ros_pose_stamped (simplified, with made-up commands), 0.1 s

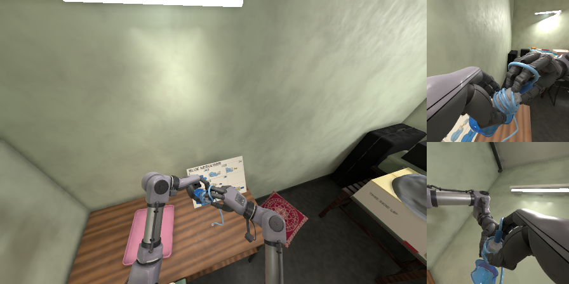R 537 49 481, 24 85 -46, 21 42 88, 39, tips 15 20 124, 23 74 125, 5 74 125, -11 40 66, -27 38 59. L 567 81 456, -19 -57 -80, -85 50 -16, 34, tips 10 -19 124, 23 -72 125, 5 -64 126, -12 -43 55, -28 -40 50. Base. Head 6 40. Camera 245 9 1028, 76 8 -64, 10 -99 0
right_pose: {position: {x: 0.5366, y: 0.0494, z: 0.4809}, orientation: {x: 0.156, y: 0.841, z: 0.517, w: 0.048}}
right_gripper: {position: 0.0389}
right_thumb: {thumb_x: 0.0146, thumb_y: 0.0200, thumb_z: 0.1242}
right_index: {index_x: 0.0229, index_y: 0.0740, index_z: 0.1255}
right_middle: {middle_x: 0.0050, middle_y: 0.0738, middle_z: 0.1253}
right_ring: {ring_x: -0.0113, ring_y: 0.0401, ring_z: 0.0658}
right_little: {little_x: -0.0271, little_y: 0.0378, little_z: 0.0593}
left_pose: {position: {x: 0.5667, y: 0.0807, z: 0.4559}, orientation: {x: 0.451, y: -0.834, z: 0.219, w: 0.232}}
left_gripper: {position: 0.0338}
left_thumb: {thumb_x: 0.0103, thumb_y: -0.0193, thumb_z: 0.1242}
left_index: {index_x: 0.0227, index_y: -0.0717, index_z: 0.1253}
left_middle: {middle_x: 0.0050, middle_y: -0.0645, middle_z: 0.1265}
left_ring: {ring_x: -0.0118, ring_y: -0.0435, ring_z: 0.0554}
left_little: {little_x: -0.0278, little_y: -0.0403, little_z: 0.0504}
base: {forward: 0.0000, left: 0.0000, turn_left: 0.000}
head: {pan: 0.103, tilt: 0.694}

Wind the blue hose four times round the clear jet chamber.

right_pose: {position: {x: 0.5397, y: 0.0469, z: 0.4841}, orientation: {x: 0.155, y: 0.837, z: 0.523, w: 0.040}}
right_gripper: {position: 0.0209}
right_thumb: {thumb_x: 0.0166, thumb_y: 0.0380, thumb_z: 0.1212}
right_index: {index_x: 0.0220, index_y: 0.0675, index_z: 0.1243}
right_middle: {middle_x: 0.0050, middle_y: 0.0648, middle_z: 0.1233}
right_ring: {ring_x: -0.0113, ring_y: 0.0401, ring_z: 0.0632}
right_little: {little_x: -0.0271, little_y: 0.0378, little_z: 0.0564}
left_pose: {position: {x: 0.5709, y: 0.0791, z: 0.4569}, orientation: {x: 0.465, y: -0.826, z: 0.215, w: 0.235}}
left_gripper: {position: 0.0193}
left_thumb: {thumb_x: 0.0173, thumb_y: -0.0468, thumb_z: 0.1174}
left_index: {index_x: 0.0217, index_y: -0.0579, index_z: 0.1223}
left_middle: {middle_x: 0.0050, middle_y: -0.0503, middle_z: 0.1201}
left_ring: {ring_x: -0.0116, ring_y: -0.0435, ring_z: 0.0554}
left_little: {little_x: -0.0275, little_y: -0.0400, little_z: 0.0506}
base: {forward: 0.0001, left: 0.0001, turn_left: 0.000}
head: {pan: 0.101, tilt: 0.694}
